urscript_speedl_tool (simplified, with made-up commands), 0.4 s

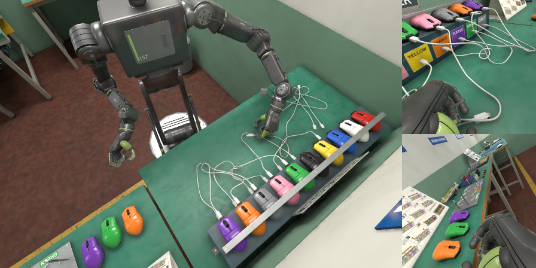R -347 749 278, 48 35 -81, -86 1 -51, 10, tips 17 29 107, 18 65 108, 6 43 74, -10 40 66, -22 39 59. L 218 832 465, -50 87 0, 0 -1 100, 10, tips 18 -29 107, 17 -65 108, 6 -43 74, -10 -40 66, -21 -39 59. Base. Camera 855, -5 87 48, 100 5 0

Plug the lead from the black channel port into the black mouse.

right: speedl(in_tool([0.000, 0.000, 0.000, 0.00, 0.00, 0.00]), a=5)
right: rq_move(228)
right: set_thumb([0.000, 0.000, 0.000])
right: set_index([0.000, 0.000, 0.000])
right: set_middle([0.000, 0.000, 0.000])
right: set_ring([0.000, 0.000, 0.000])
right: set_little([0.000, 0.000, 0.000])
left: speedl(in_tool([0.001, 0.000, 0.000, 0.00, 0.00, 0.00]), a=5)
left: rq_move(228)
left: set_thumb([0.000, 0.000, 0.000])
left: set_index([0.000, 0.000, 0.000])
left: set_middle([0.000, 0.000, 0.000])
left: set_ring([0.000, 0.000, 0.000])
left: set_little([0.000, 0.000, 0.000])
set_base([0.000, 0.000, 0.000])
